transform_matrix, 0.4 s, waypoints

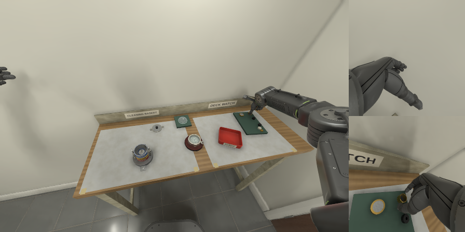R 667 -502 34, 0 0 -100, 77 -64 0, 20, tips 13 16 104, 13 62 105, 5 37 63, -8 34 56, -18 33 50. L 500 501 367, 79 -58 -22, -58 -81 3, 81, tips 13 10 103, 18 -89 104, 3 -90 105, -11 -90 102, -24 -88 86. Base. Camera 136 -2 519, 72 -2 -69, -3 -100 0
right matrix: 0.641 0.767 0.002 0.667 0.767 -0.641 0.004 -0.502 0.004 -0.002 -1.000 0.034; gripper: 0.020; thumb: 0.013 0.016 0.104; index: 0.013 0.062 0.105; middle: 0.005 0.037 0.063; ring: -0.008 0.034 0.056; little: -0.018 0.033 0.050
left matrix: 0.200 -0.584 0.787 0.500 -0.103 -0.811 -0.576 0.501 0.974 0.034 -0.222 0.367; gripper: 0.081; thumb: 0.013 0.010 0.103; index: 0.018 -0.089 0.104; middle: 0.003 -0.090 0.105; ring: -0.011 -0.090 0.102; little: -0.024 -0.088 0.086
base: 0.000 0.000 0.000

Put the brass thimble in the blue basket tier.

right matrix: 0.641 0.767 0.002 0.667 0.767 -0.641 0.004 -0.502 0.004 -0.001 -1.000 0.031; thumb: 0.013 0.016 0.105; ring: -0.008 0.034 0.055; little: -0.018 0.033 0.049
left matrix: 0.201 -0.584 0.786 0.500 -0.103 -0.811 -0.576 0.501 0.974 0.035 -0.223 0.367
